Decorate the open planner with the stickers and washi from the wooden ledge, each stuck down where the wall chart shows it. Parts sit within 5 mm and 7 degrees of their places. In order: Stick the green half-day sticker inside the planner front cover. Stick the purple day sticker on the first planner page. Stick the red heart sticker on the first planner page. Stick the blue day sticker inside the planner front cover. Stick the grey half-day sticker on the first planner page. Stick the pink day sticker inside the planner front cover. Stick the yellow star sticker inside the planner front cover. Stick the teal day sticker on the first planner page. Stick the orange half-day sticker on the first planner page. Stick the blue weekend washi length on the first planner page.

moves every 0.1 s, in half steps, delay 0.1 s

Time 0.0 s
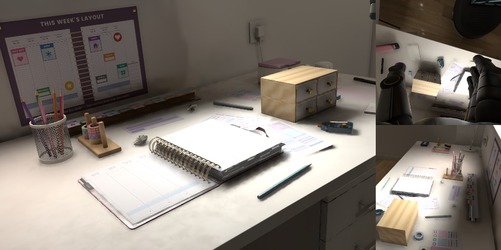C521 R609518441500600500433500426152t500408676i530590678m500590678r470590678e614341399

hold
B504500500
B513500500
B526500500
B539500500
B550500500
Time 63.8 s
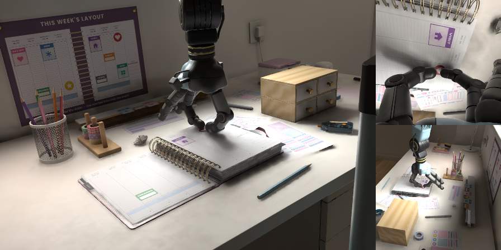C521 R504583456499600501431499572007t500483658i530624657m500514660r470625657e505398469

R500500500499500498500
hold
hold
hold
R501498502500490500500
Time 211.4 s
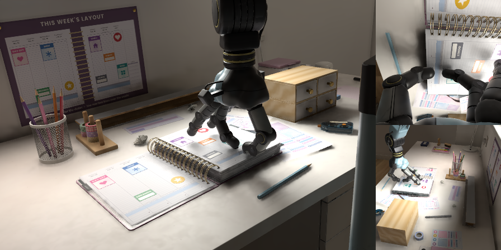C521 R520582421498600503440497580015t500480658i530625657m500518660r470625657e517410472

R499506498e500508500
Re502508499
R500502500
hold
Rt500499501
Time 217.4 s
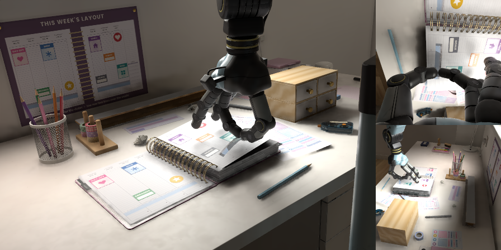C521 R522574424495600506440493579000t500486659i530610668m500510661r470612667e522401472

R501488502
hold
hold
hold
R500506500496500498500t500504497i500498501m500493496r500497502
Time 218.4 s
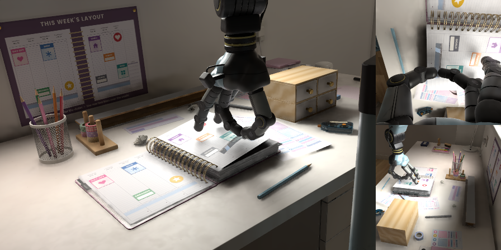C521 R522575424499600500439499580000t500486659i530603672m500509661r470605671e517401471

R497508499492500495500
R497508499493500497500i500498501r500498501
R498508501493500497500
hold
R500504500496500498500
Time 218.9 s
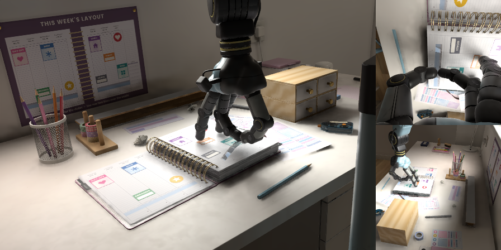C521 R522578424502600494440506579000t500486659i530600674m500509661r470601673e513401471

R499504498496500498500
hold
hold
R499496498508498502500
R498492497516498506500t500504498i500501499m500494497r500501500
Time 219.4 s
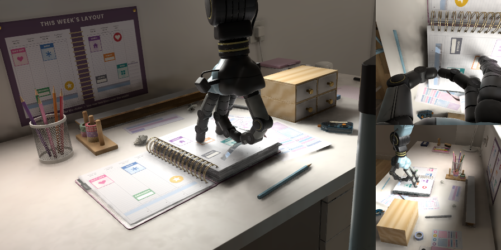C521 R522578424503600493440507579000t500486659i530600674m500509661r470601673e512401470

R491492494518496510500i500503499r500502499
R483498492516496511500i500504498m500495497r500504498e530524507
R482506490510496508500i500505498r500504497
R487512494506498506500i500504498r500504497
R494516499t500503498i500504498r500504498
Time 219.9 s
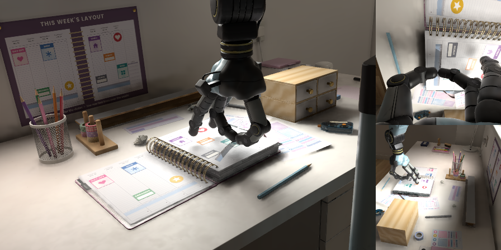C521 R518578423495600506437493578000t500486659i530605671m500509661r470604671e517406472

R502518499i500503498r500504498
R504518502
R502514503
Ri500502499r500501499
R502502499r500501499
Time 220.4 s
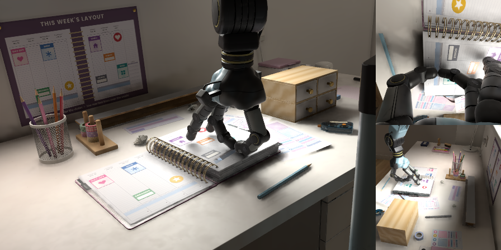C521 R518582423494600506437491577000t500486659i530608669m500509661r470609669e518410472

Ri500501499
hold
R500500500499500503500r500501499
R501500502493500512500i500502498m500496498r500502499e555494505
R503500501483502522500i500504498r500504498e599486506
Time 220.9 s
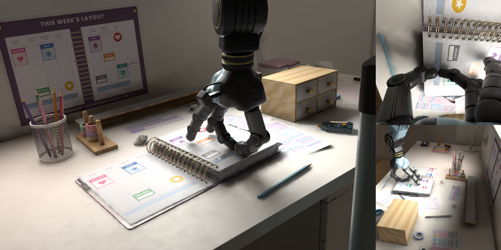C521 R518582423493600506438491578000t500486659i530610668m500509661r470610668e523410473

R506500501478502526500i500505497r500505497
R507498503478500526500t500502499i500505497r500504497e648492494
R505500504486500519500i500503497m500497499r500504497
R504504502i500503497
R500506500i500503498r500503498
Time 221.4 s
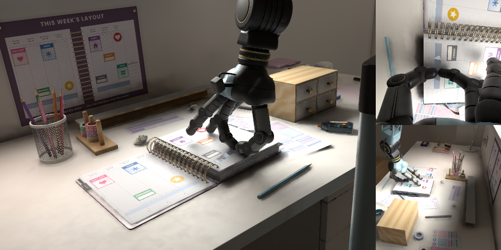C521 R519582423475596491440491579000t500486659i530615664m500509661r470616664e549409472

Ri500503498r500502498
Rm500497498
R498504501i500501499r500501499
Rr500502499
hold
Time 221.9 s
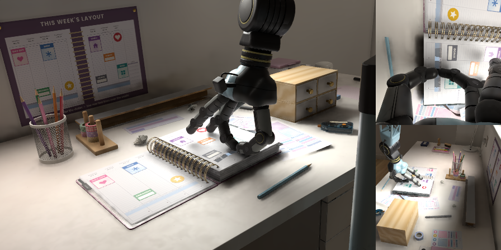C521 R519582423475596491440492579000t500487658i530619662m500510661r470619662e549409472

hold
hold
Rt500498500i500502498m500501499r500502498
Rt500494500i500504497m500506499r500503497
Rt500492500i500505496m500509499r500505496
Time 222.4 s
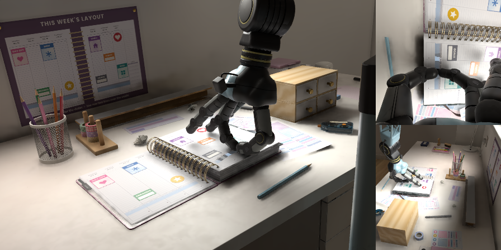C521 R519582423475596491440492579000t500487658i530620661m500510660r470620661e549409472

Rt500492501m500510500
Rt500491502m500512502
Rt500490503m500513503
Rt500489504m500514505
Rt500489505m500515506
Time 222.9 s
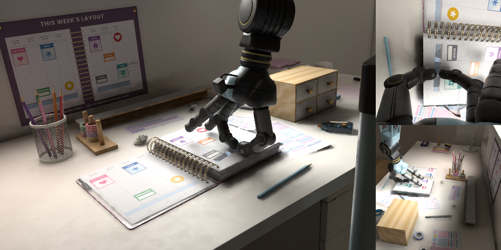C521 R519583423474596491440491579012t500482656i530624658m500517658r470625657e549409472

Rm500507503
Rm500503501
Rt500496503m500503500
Rt500503500m500495497r500498501
Rt500506499i500496503m500490495r500494505
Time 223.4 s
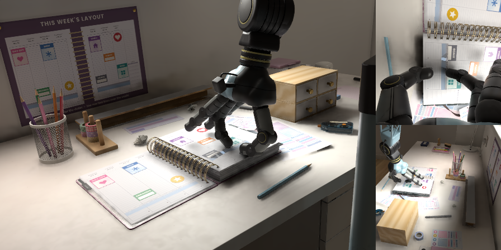C521 R519582423475596491440492579026t500477657i530624658m500526662r470625657e549409472

Rt500508498i500492507m500487494r500493506
R500500500i500490508r500492506
R499494498502500499500i500492506m500495498r500492506
R496492498508500490500i500493505m500498500r500492506e432494505
R496492498513500480500t500495502i500509493m500505504r500509493e381492507
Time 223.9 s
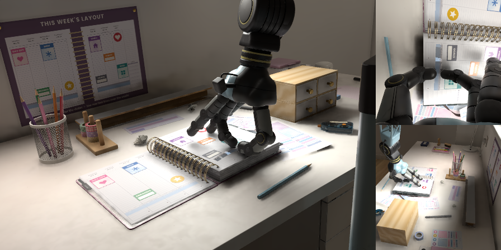C521 R519582423475597492440491579006t500484655i530613667m500514656r470614665e544408473

R494494499515500479500i500510492e369496503
R497496499511500481500r500511491
R500500500511500484500i500507494
R499500498511498484500
R498500497509498487500
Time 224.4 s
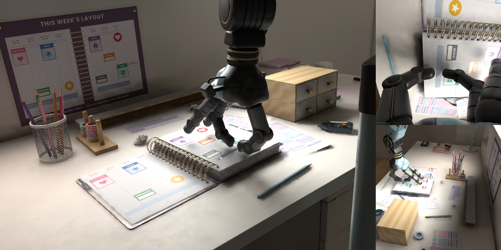C521 R519581423491600503439492579016t500480657i530623659m500519660r470624657e516409472

hold
hold
R501500502
hold
hold
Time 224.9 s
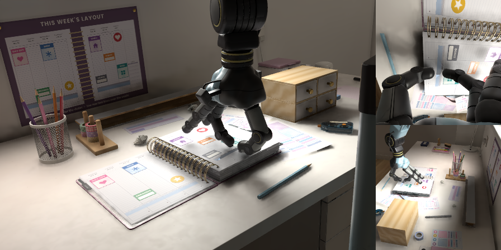C521 R518581423495600505438493578016t500480657i530625657m500519660r470625657e511409471

hold
R498500501
hold
hold
hold
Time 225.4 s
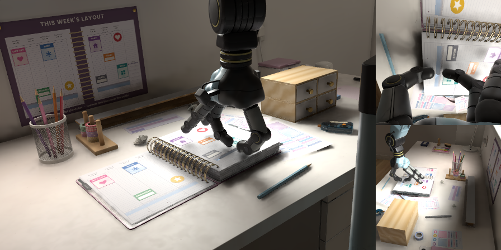C521 R518581423495600505438493578016t500480657i530625657m500519660r470625657e510409471

R500498496
R499498491
R500498488
R501498490
hold
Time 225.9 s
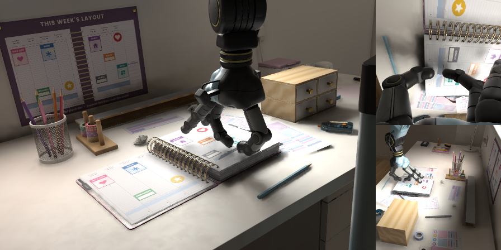C521 R518581421495600505438493578016t500480657i530625657m500519660r470625657e510410471

R499500498
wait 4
R502500499
hold
hold
hold
R497494499502516499500
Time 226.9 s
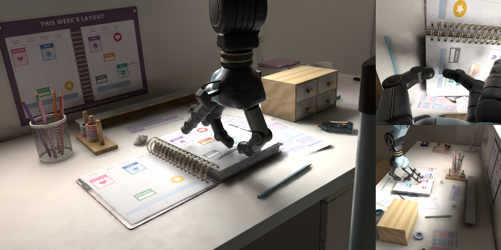C521 R518581421495600505438493578016t500480657i530625657m500519660r470625657e510410471

R495492496503532501500e530496507
R495494496503538501500
R495498496503538501500
R492500495503538501500
R491500494504538502500
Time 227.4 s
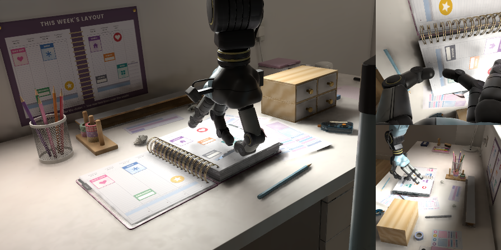C521 R517580420498600509466491594016t500480657i530625657m500519660r470625657e517410472

R493500497504538502500
R493502497503538501500
R492502495503538501500
R492500495503536501500
R496502498501522502500
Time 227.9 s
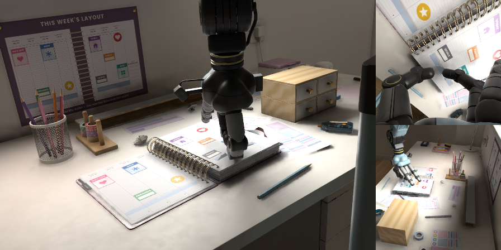C521 R515580419500599512497488599016t500480657i530625657m500519660r470625657e524414473

hold
hold
hold
hold
R504498502500492500500
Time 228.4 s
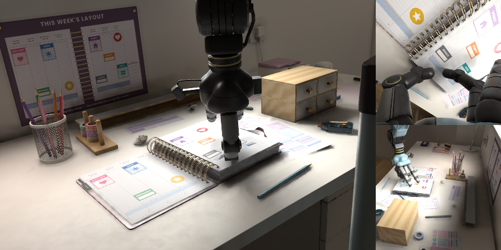C521 R515580419500599512504488599016t500480657i530625657m500519660r470625657e525414473

R508496505500482500500e497492499
R510494508500470500500e492488498
R511494510500464500500
R512494511500460500500
R514496510500460500500
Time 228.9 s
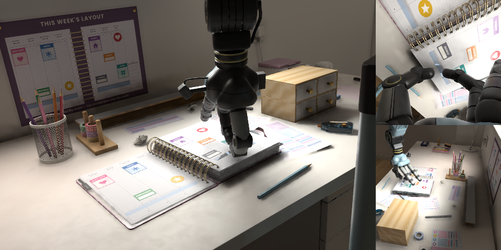C521 R517579422497599512473488596016t500480657i530625657m500519660r470625657e522411473

R514496510500460500500
R514498510500462500500
R514500510500462500500
R514500510500460500500
R514500510500460500500
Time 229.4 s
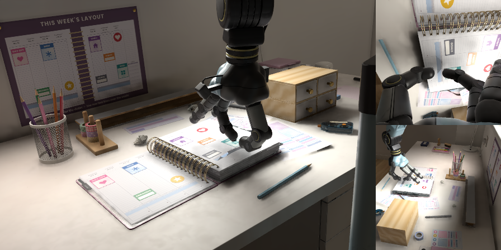C521 R521578424492599510441488580016t500480657i530625657m500519660r470625657e518408472

R514502510500462500500
R512502511500462500500
R513500513500462500500e483494496
R512500511500462500500e486494497
R513502509499460498500e489496498
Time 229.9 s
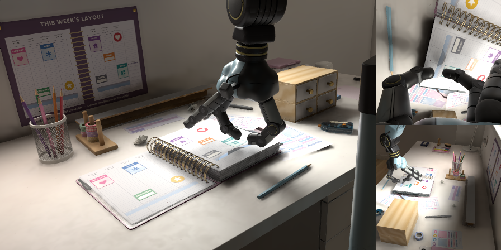C521 R524579427489599507419487557016t500480657i530625657m500519660r470625657e514407471

R514504510499460498500e483500496
R514506510500462500500e485502498
R510508508500468500500e489508498
R509508506500476500500
R505508504
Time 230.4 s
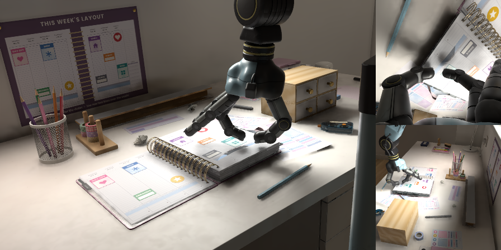C521 R527581429488599503405487527016t500480657i530625657m500519660r470625657e511408471

R501506502
R500504500502500499500
hold
hold
hold
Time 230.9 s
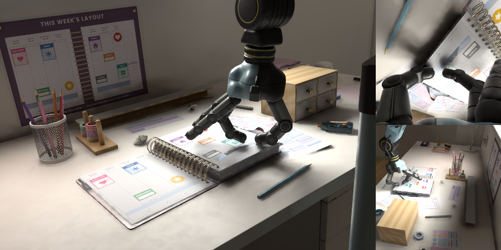C521 R527581429488599504404488527016t500480657i530625657m500519660r470625657e510409471

R498500501
R498504501
R498506501
R498504501
R498502501
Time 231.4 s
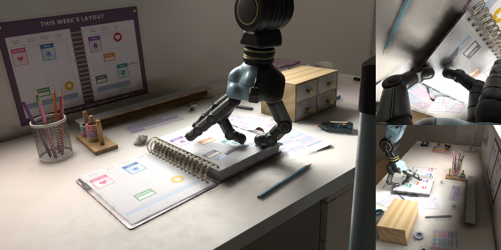C521 R527582429488599504404488527016t500480657i530625657m500519660r470625657e509410471

hold
Rt500502501m500499501
Rt500505501m500496501
Rm500495500
Rt500504500m500495499
Rt500504500m500494500
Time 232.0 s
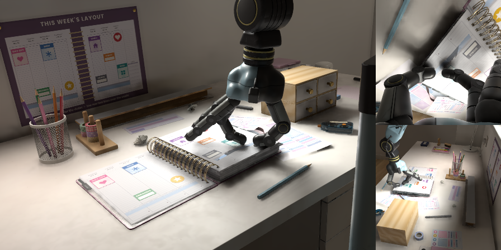C521 R527582429488599504404488527008t500483658i530625657m500515660r470625657e509410471

Rm500495500
Rt500503500m500495500
Rt500504500m500495500
Rt500504500
Rt500504500
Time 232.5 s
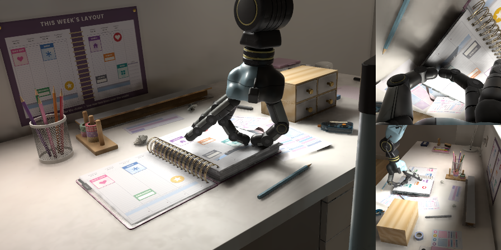C521 R527582429488599504404488527000t500488658i530625657m500509661r470625657e509410471

Rt500501499i500499501m500497498r500499501
Rt500501499i500496503m500496498r500494505
Ri500494505m500495498r500493506
Ri500495505m500496498r500492506
Ri500493506r500492506
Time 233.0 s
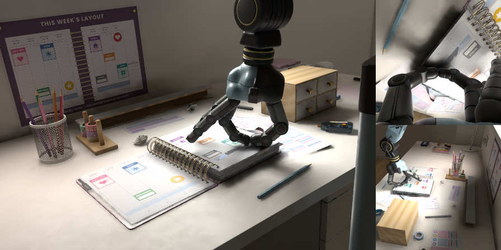C521 R527582429488599504404488527000t500488658i530620661m500508660r470617663e509410471

Ri500494504r500493505
Ri500498502
Rr500497502
Rt500501499m500497498
hold
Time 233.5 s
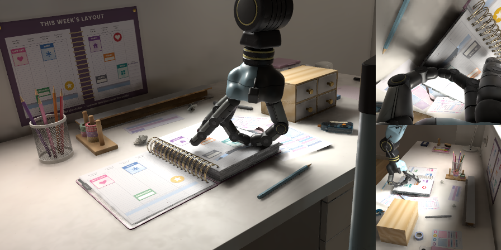C521 R527582429488599504404488527000t500488658i530615665m500507660r470611667e509410471

Rr500499501
Rt500501499
Rm500498498
hold
R500500500498500497500
R500500500497500492500m500498499
R497500499498500489500
R496500500498500489500
R498498501496500490500
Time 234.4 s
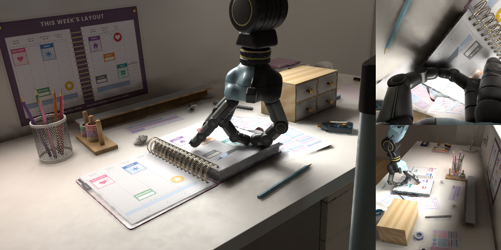C521 R527583429494600502404493527000t500488657i530615665m500508660r470610668e502409469

R500496500
R500496500500500496500
R498496501500500496500t500500499
R497496499498500494500
hold
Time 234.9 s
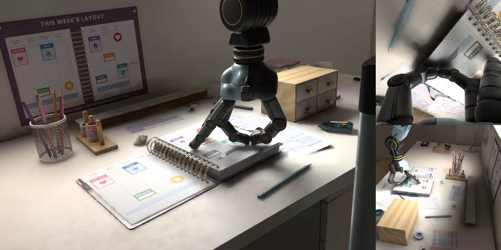C521 R527582430499600501404498527000t500488657i530615665m500508660r470611668e496407467

R500498500t500501500
hold
hold
hold
R499500498t500500499i500503498m500499499r500501499
R496498498501500502500t500495500i500505496m500506500r500505497
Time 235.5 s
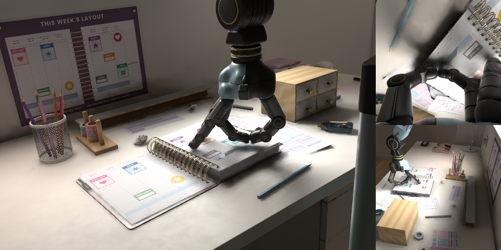C521 R527581429500600500404500527000t500487657i530615665m500508660r470611668e495407467

R494498499499500503500t500489501i500508493m500513500r500511492
R494498499499500503500t500488502m500515500r500512490
Rt500491501i500505496r500508493
R496500498502500503500i500505496m500505501
Rr500503497
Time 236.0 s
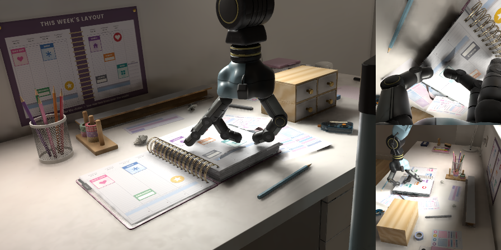C521 R525581429498600501404497527023t500476658i530623659m500522660r470621661e497407467

R500502500t500500499r500505496
R501504502m500499500
R502506499t500501500i500502498
R502506499
R500506500
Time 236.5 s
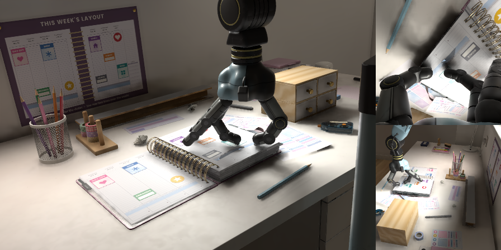C521 R525582429497600501404497527023t500476658i530623659m500522660r470623658e497408468

R500504500
R500504500
R498504501
R498502504
R496502505t500499501i500503497
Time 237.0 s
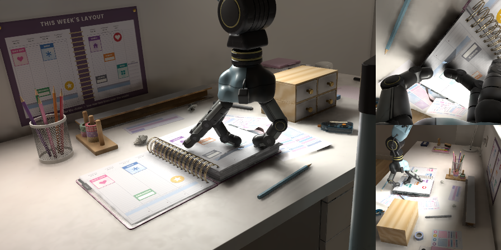C521 R525583429497600501404497527022t500476657i530623659m500522660r470623658e497409468

R496502505
R494500506
hold
R498502504
hold
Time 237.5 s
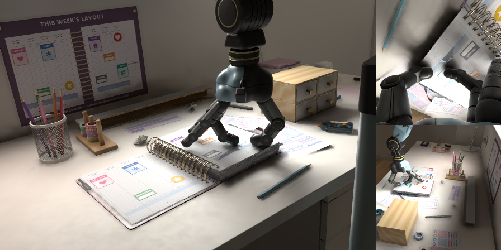C521 R524583430497600501404497527022t500476657i530622659m500522660r470623658e497408467

hold
Rt500498502
hold
R498500501
hold
R498500504
hold
